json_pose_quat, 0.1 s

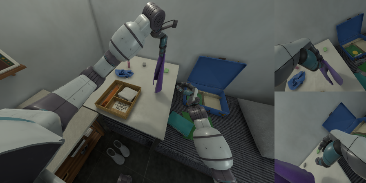R 778 -100 173, 58 80 -14, 81 -59 1, 35, tips 21 30 153, 30 85 154, 6 85 155. L 815 101 385, -1 -17 -98, -100 1 1, 0, tips 21 -47 154, 31 -63 155, 7 -61 154. Base. Head 22 49. Camera 173 29 689, 61 25 -75, 37 -93 0
{"right": {"position": [0.778, -0.100, 0.173], "rotation": [0.295, -0.672, -0.345, -0.585], "gripper": 0.035, "thumb": [0.021, 0.030, 0.153], "index": [0.030, 0.085, 0.154], "middle": [0.006, 0.085, 0.155]}, "left": {"position": [0.815, 0.101, 0.385], "rotation": [0.064, 0.700, -0.709, 0.059], "gripper": 0.000, "thumb": [0.021, -0.047, 0.154], "index": [0.031, -0.063, 0.155], "middle": [0.007, -0.061, 0.154]}, "base": [0.000, 0.000, 0.000], "head": [0.383, 0.849]}

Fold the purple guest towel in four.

{"right": {"thumb": [0.022, 0.030, 0.153], "index": [0.030, 0.086, 0.154], "middle": [0.006, 0.085, 0.154]}, "left": {"thumb": [0.025, -0.077, 0.141], "index": [0.028, -0.041, 0.145], "middle": [0.007, -0.053, 0.149]}}
